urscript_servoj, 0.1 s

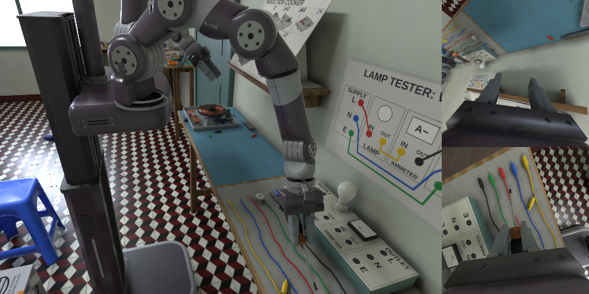R joints 33 45 49 65 116 -20 129, 399 -488 104, 0 -38 -93, -98 17 -7, 26. L joints 35 11 27 134 -83 -47 13, 372 212 329, 57 -48 -67, 62 78 -4, 56. Torso joints 878. Base. Camera 51 -854 603, 28 83 -49, 95 -30 5
servoj([0.5689, 0.7772, 0.8552, 1.1313, 2.0196, -0.3578, 2.2485]) # right
rq_move(185) # right
servoj([0.6184, 0.1897, 0.4693, 2.3452, -1.4477, -0.8137, 0.2342]) # left
rq_move(102) # left
set_torso([0.878])
set_base([0.000, 0.000, 0.0000])

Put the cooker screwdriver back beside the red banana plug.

servoj([0.5831, 0.9506, 0.7864, 0.9467, 1.9639, -0.4924, 2.2527]) # right
rq_move(212) # right
